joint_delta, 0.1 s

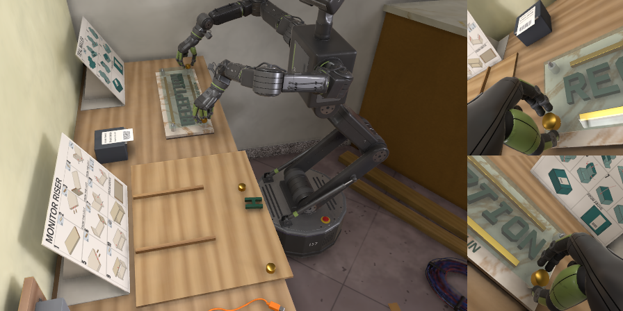R joints 113 75 -119 95 89 -47 12, 518 -413 65, -1 0 -100, 98 18 -1, 29, tips 15 25 124, 24 69 125, 6 69 126, -10 40 66, -21 39 60. L joints 108 20 -112 104 66 -80 109, 513 60 64, 0 -1 -100, -94 -35 0, 30, tips 15 -25 124, 23 -69 126, 6 -70 125, -10 -41 66, -21 -40 59. Torso joints 328. Base. Camera 689 1367 984, -17 -74 -65, -98 21 1

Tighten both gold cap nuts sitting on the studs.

R441490562418699477159499t500500500i500500500m500499500r500500500l500500500 L491439506431565400636501t500500500i500500500m500500500r500500500l500500500 B500500500
